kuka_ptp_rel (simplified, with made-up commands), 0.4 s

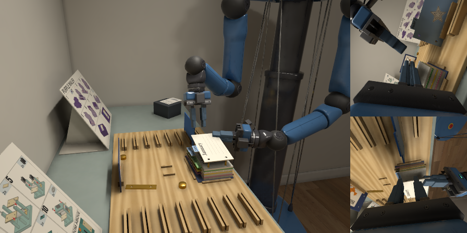R joints 14 -11 133 17 -109 -47, 388 -225 136, 26 23 -94, -66 75 0, 28. L joints -39 -10 86 119 -32 -25, 382 -157 101, 41 -91 4, -10 -9 -99, 2. Torso joints 707. Base. Camera 1171 103 489, -82 -45 -36, -49 87 1

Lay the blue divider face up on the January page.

R: PTP_REL {A1 -0.78, A2 0.29, A3 -1.51, A4 -2.20, A5 -0.60, A6 -0.41}
L: PTP_REL {A1 0.07, A2 -0.03, A3 -0.24, A4 0.32, A5 -0.20, A6 -0.38}
L: GRIP(0.1)
